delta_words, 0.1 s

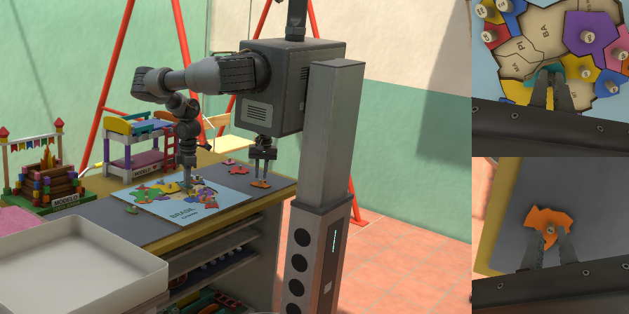R 149 742 2056, 0 100 0, -100 0 -2, 21. L -137 749 1943, 1 100 0, 29 -1 -96, 10. Base. Camera 798, 2 31 95, 100 -7 0

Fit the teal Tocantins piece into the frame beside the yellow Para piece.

R down 2 L down 1 tipaway 0 close 10 B500500500
